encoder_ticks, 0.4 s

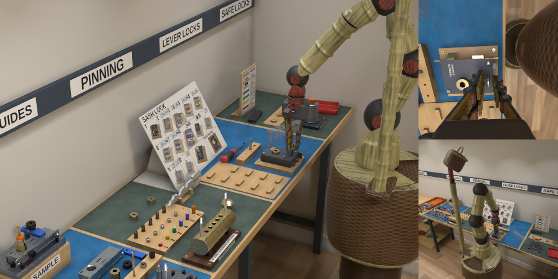R joints -8 -19 35 127 0 37 98, 342 47 89, 0 0 -100, -100 -1 0, 16. Torso joints 174. Base. Camera -401 2091 1137, 43 -79 -43, -88 -48 0
1952,1829,2447,3489,2046,2472,3164,16,174,0,0,2048

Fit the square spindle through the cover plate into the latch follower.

1950,1824,2441,3489,2045,2482,3167,18,174,0,0,2048
